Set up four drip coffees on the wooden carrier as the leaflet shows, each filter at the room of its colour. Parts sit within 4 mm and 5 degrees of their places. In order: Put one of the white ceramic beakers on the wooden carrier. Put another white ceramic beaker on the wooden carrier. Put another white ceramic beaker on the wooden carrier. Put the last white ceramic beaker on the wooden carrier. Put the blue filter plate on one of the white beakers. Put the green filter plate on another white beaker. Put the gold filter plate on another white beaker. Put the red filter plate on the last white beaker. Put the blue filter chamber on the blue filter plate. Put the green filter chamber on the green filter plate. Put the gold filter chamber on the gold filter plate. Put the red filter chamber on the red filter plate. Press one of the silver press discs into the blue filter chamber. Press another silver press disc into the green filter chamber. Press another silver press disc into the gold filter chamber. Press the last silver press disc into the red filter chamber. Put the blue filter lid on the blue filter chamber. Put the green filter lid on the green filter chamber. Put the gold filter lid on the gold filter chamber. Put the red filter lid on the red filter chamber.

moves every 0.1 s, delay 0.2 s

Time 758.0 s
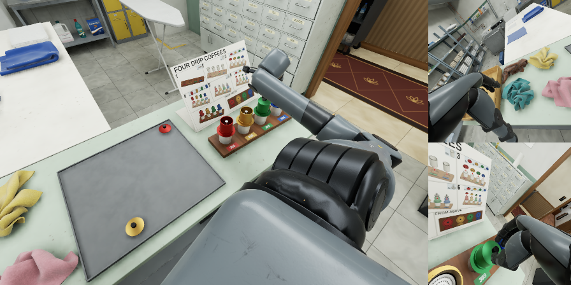C551 R559619413502600503542496591024t517527623i525567625m506567625r487541566e590586309 L359573195500600500589500455096t517513622i529394623m506393625r482393621e430579131 E448550

R460483483500495500500e497497507
R453491481499493500500e496498508
R451497480499491500500e494500508
R451501479500491500500e493501508
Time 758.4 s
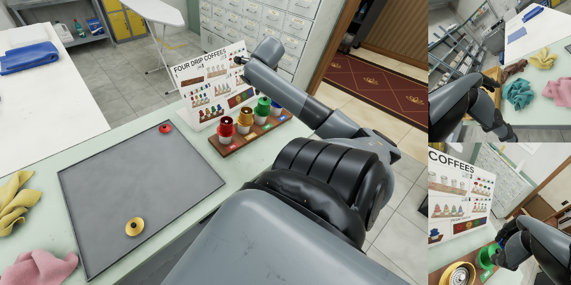C551 R547609408501600504537496593027t517525624i525569625m506569625r487541566e590585312 L359573195500600500589500455096t517513622i529394623m506393625r482393621e430579132 E448550

R452503478500490501500e493501508
R453504476500489501500e493501508
R453504474500489500500
R454505473499488500500
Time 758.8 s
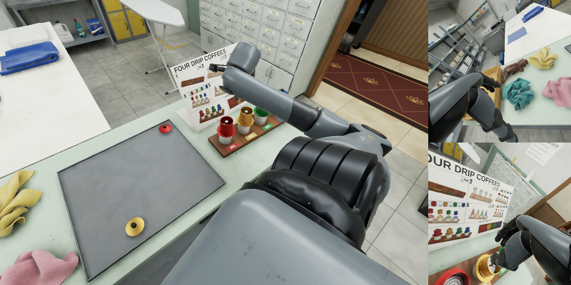C551 R525609399501600504523496597027t517525624i525569625m506569625r487541566e587585315 L359573195500600500589500455096t517513622i529394623m506393625r482393621e430579131 E448550

R455507472499488501500
R456507470500488501500e491501509
R458508468500487501500e491500509
R460508467500487500500e489502509
